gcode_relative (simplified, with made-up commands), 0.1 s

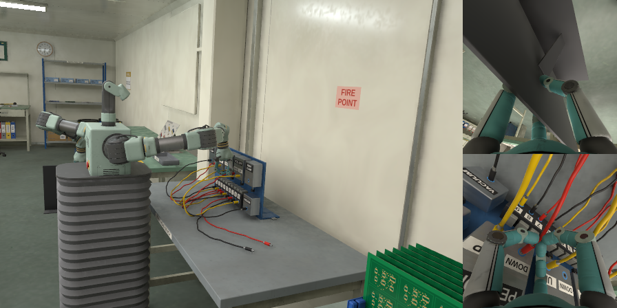R 609 -56 181, 20 -1 -98, -17 98 -4, 5, tips 0 -10 133, 10 7 131, -6 6 132. L -65 677 51, -2 25 -97, 3 -97 -25, 0, tips 0 7 147, 5 -6 146, -4 -6 145. Base. Camera -199 -1840 650, 41 89 -18, 91 -41 6

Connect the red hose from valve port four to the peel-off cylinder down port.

T1 G91 G1 X1.3 Y-0.7 Z-0.1 A0.0 B-3.8 C0.0 S6.1
T1 M100 (thumb) 0.0 2.5 -2.5
T1 M100 (index) -3.0 -1.5 -3.5
T1 M100 (middle) 3.0 -1.5 -4.0
T2 G91 G1 X0.0 Y0.0 Z0.0 A0.0 B0.0 C0.0 S57.5
